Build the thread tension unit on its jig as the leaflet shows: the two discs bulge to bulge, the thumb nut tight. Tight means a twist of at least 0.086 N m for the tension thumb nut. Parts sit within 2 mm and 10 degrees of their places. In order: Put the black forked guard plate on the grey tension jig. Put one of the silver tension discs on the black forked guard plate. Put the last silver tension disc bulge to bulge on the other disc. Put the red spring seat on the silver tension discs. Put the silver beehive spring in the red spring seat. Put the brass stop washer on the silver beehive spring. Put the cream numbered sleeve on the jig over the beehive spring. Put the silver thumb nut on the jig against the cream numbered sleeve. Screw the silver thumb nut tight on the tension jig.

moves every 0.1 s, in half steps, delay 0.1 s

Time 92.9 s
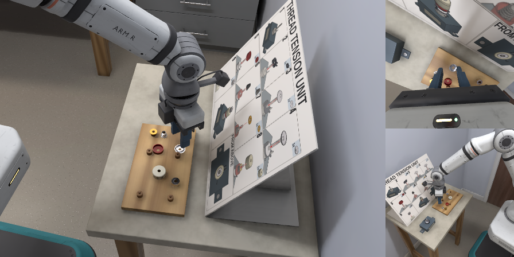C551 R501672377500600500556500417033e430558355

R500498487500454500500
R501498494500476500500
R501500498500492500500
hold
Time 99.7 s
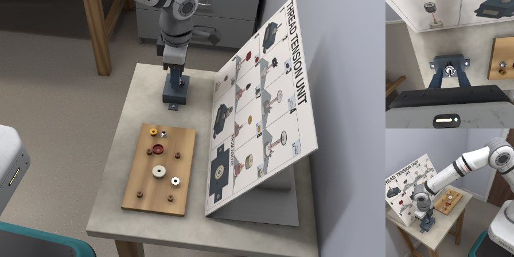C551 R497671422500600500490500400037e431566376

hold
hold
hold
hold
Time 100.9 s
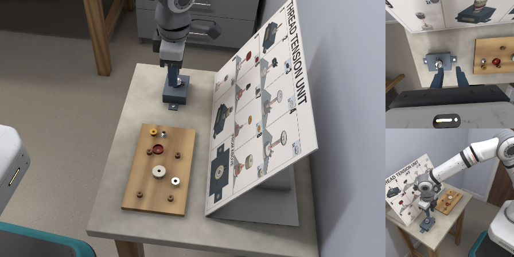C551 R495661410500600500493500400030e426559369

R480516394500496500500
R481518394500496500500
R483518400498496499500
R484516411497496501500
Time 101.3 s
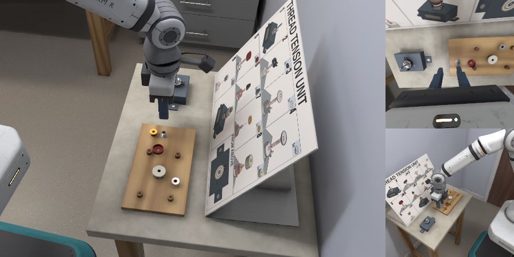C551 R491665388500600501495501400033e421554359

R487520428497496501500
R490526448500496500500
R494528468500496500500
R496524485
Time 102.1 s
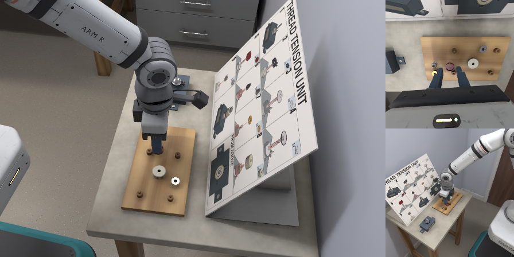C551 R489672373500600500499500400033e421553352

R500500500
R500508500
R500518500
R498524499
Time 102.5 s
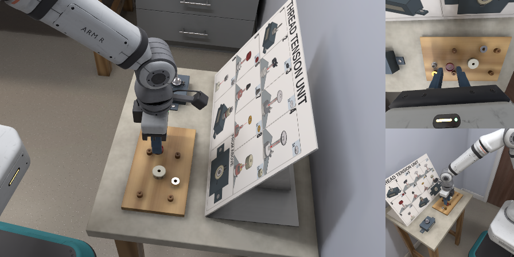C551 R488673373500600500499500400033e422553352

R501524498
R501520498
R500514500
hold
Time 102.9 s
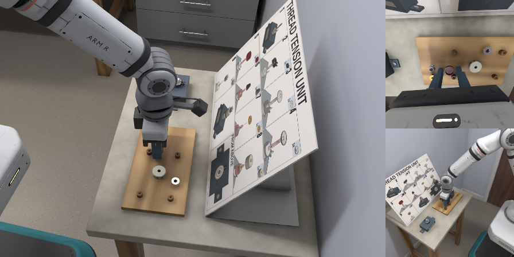C551 R489678373500600500499500400033e425554353

hold
R500500500500500500467
hold
hold
R500498500
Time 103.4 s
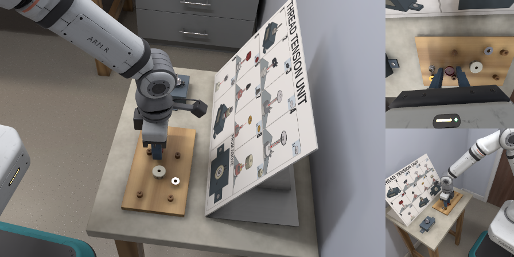C551 R488679373500600500499500400028e425555353

hold
hold
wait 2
R500490500
R500478500
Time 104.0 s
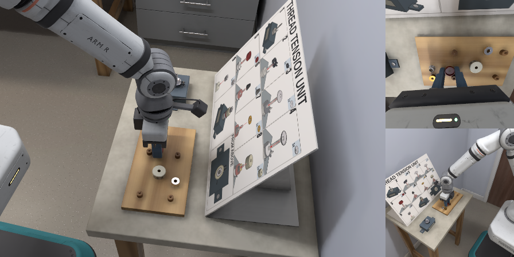C551 R488678373500600500499500400024e425555353

R500460504500502500500
R502448514
R507446544500504500500
R512454573
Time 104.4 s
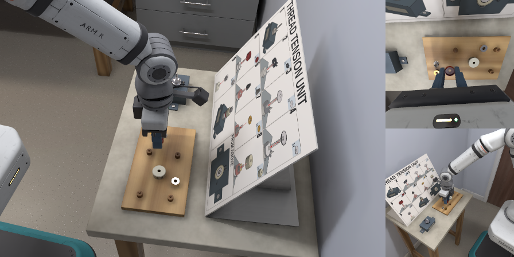C551 R489670375500600500498500400024e421552353

R517466596499504502500
R519476606500504500500
R520478611502504501500
R518480612502504501500
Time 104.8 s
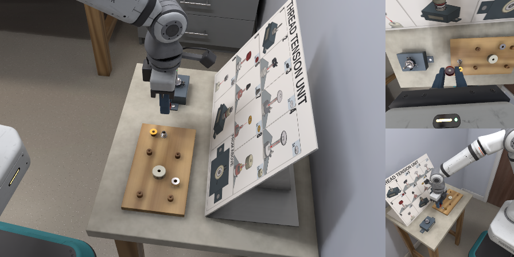C551 R492663395500600499495499400024e421554360

R518482603
R516486593501504498500
R512498573
R509514554502504501500
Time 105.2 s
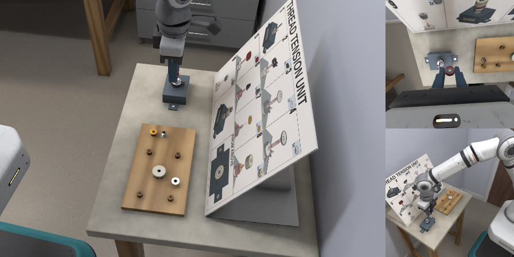C551 R496659416500600499492499400024e425559370

R507522530
R503520513
R499510502501500498500
hold
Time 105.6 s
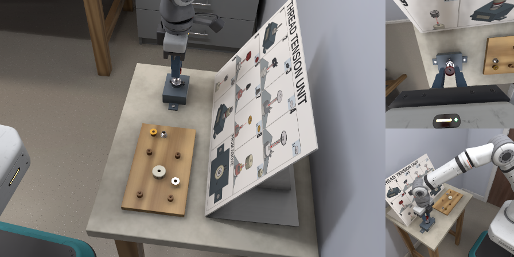C551 R497663422499600500491500400024e428563374

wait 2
R500500500
R500502500
R500504500
R500504500
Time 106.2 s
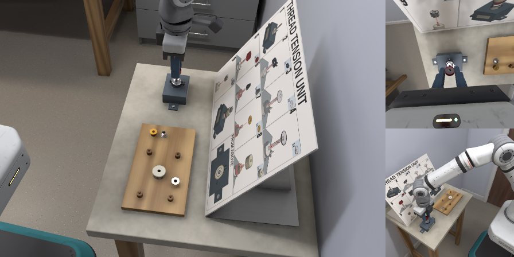C551 R497663422500600500491500400024e428563374

R500506500
R500508500
R500510500
R500510500
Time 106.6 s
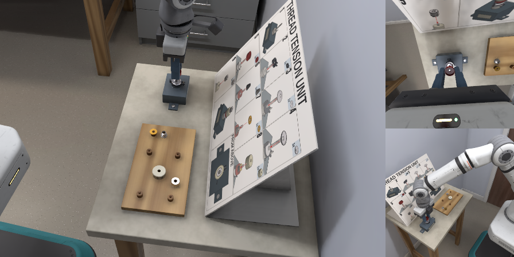C551 R497665422500600500491500400024e429564375

R500508500
R500506500
R500504500
R500504500
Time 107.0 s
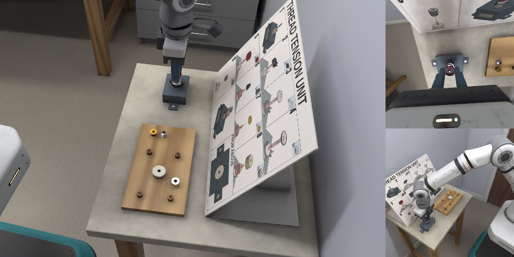C551 R497667422500600500491500400024e429564375

R500508500
R498510499
R498512499
R500512500
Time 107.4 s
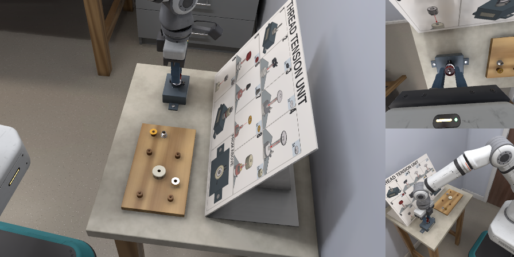C551 R497668422500600500491500400024e430565375

R500510500
hold
R500500500
hold
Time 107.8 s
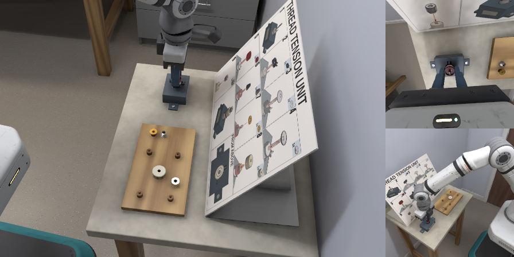C551 R497670422500600500491500400024e430565376

hold
R500500500500500500515
R500500500500500500507
hold
hold
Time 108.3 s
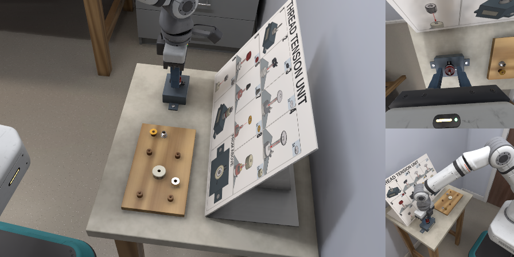C551 R497670422500600500491500400035e430565376

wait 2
R500496500
R500486500
R500472496
R496454485
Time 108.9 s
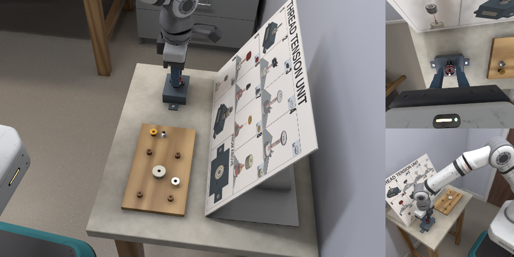C551 R497669422500600500491500400031e430565375

R494452463500500500495
R489474432
R485502405
R483518395
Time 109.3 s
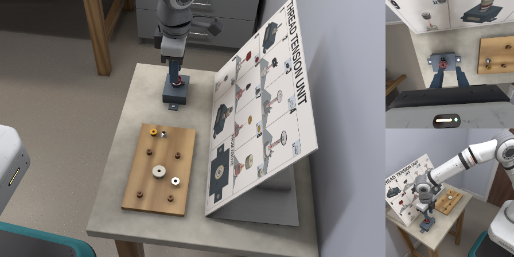C551 R496661414500600500491500400028e426560370

R484520398
R486520408
R489522420
R491528442
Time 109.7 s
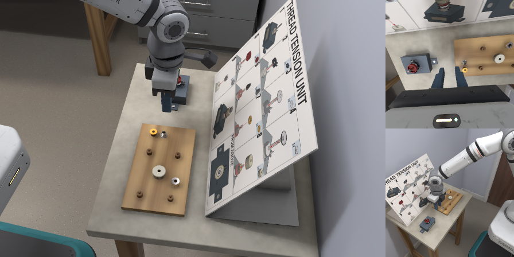C551 R493665393500600501491501400026e423555360

R495530462
R496526480
R498518490
hold
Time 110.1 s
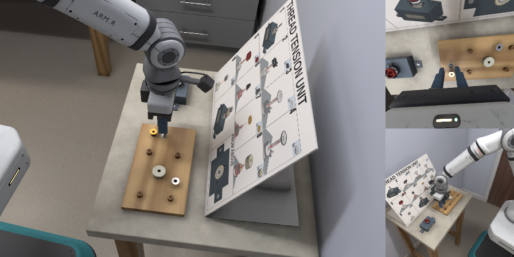C551 R491671384500600501491501400026e424555357

hold
hold
R500510500
R500520500
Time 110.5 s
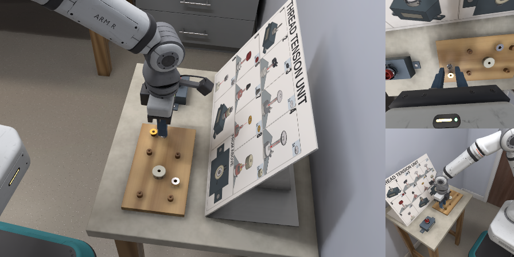C551 R491672384500600500491500400026e424555357

R498528499
R498528499
R498522499
R500514500
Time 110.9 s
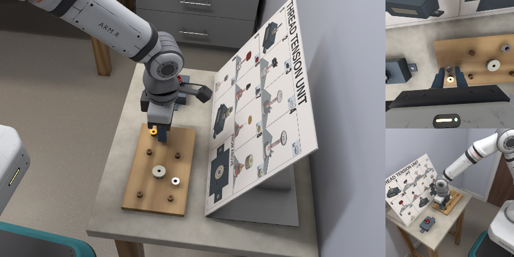C551 R491678384500600500491500400026e427557358

R500506500
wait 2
R500502500
R500500500500502500497
hold
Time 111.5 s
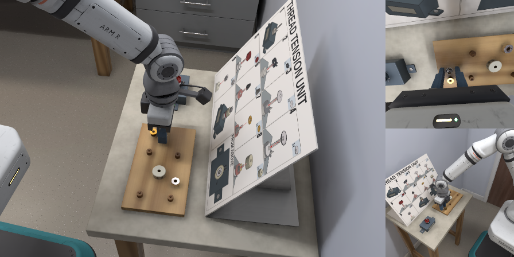C551 R491679384500600500491500400026e427557358

R500500500500500500500
hold
R500500500500500500497
hold
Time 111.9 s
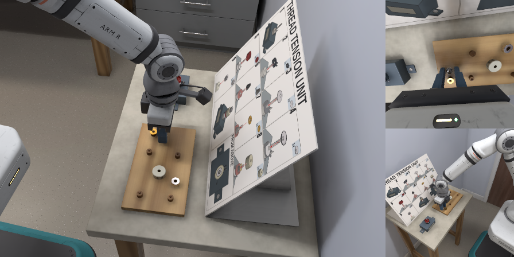C551 R491679384500600500490500400023e427557358

R500500500500500500497
hold
R500500500500500500497
hold
hold
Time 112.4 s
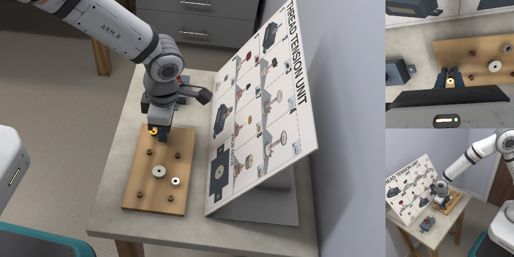C551 R491679383500600500490500400017e427557358

R500500500500500500496
R500500500500500500509
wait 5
R500490500
R499478502
R500458504
R502446514
R507444544
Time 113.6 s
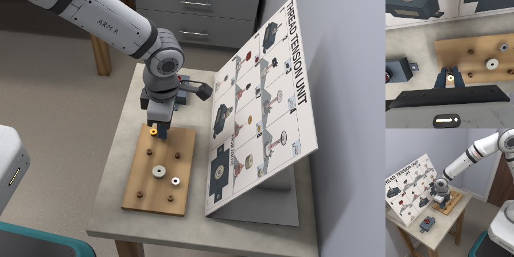C551 R491674384500600500490500400017e425556358

R511452575
R517460600
R517470609
R514476606
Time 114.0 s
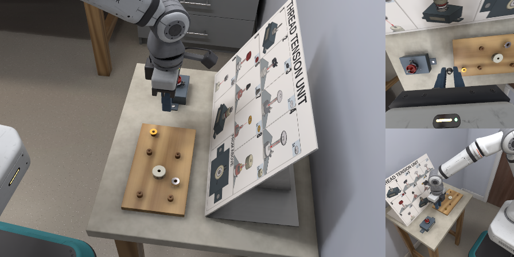C551 R493664398500600499490499400017e423556362

R513482594
R511494575
R510510556
R505518534
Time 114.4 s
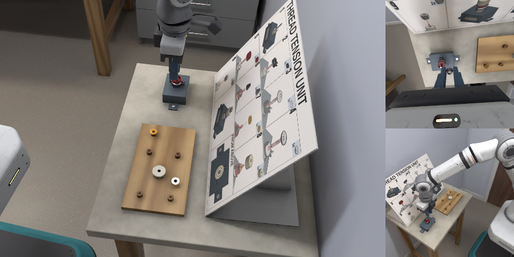C551 R496660417500600499490499400017e426561372

R502518514
R499510502
R500504500
hold
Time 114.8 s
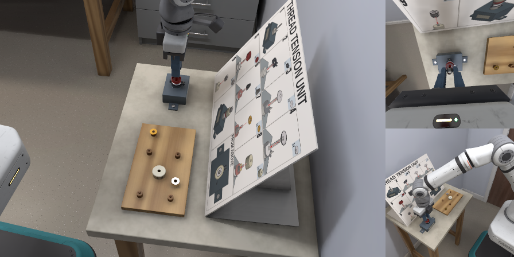C551 R497664422500600500490500400017e428564375

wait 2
R501502498
R501504498
R500508500
R498510499
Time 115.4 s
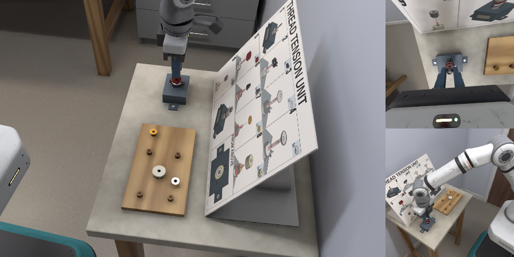C551 R497664422500600500490500400017e429564375

R498512499
R500512500
R500512500
R500512500
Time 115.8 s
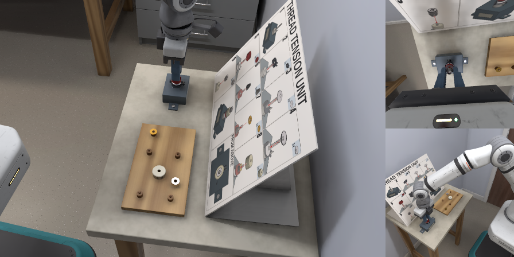C551 R497667422500600500490500400017e429564375

R500510500
R500506500
hold
hold
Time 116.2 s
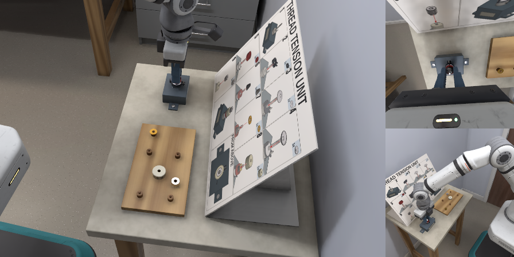C551 R497669422500600500490500400017e430565375

R500500500500500500515
R500500500500500500507
hold
hold
R498496499
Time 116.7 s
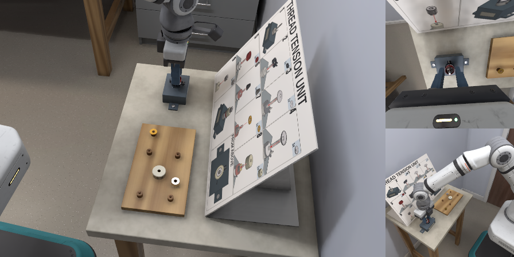C551 R497669422500600500490500400025e430565376

R498486499
R497474496
R494462481
R487460460
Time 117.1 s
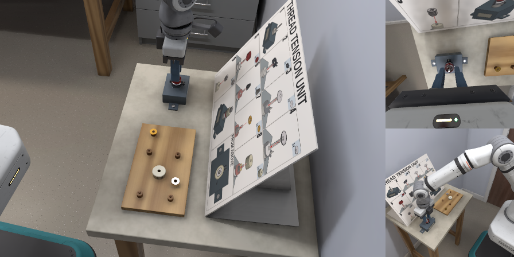C551 R497665421500600500490500400024e429564375

R479480431
R472504410
R470520400
R469520402
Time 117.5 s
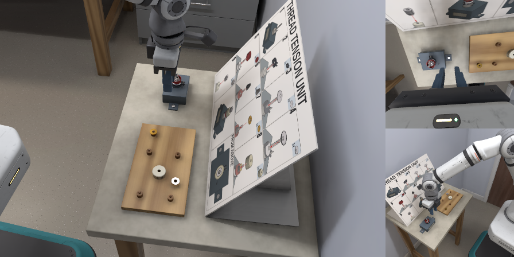C551 R492663406500600500490500400024e424557367

R471520411
R473522424
R481526444
R488528462
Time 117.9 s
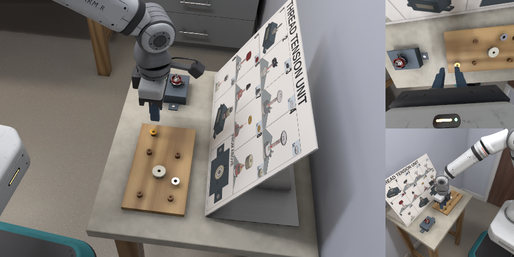C551 R486667388500600500490500400024e419552358

R493526479
R498520490
R499510497
hold
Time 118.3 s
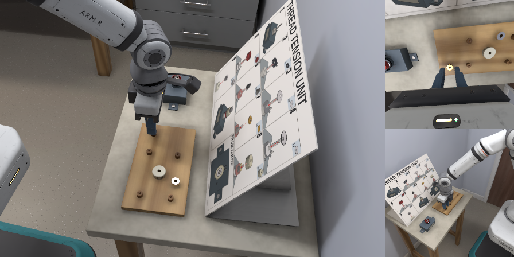C551 R485672384500600500490500400024e420553357

hold
R499500502
R502506501
R500512500
R500518500
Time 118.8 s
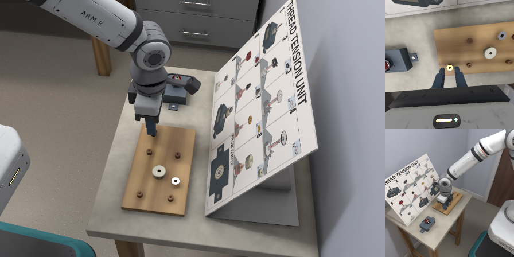C551 R485673384500600500490500400024e420553357

R500518500
R500514500
R501510498
hold
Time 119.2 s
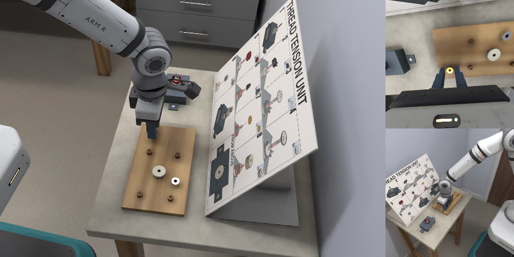C551 R485676384500600500490500400024e422554358

hold
R500498500500500500476
hold
hold
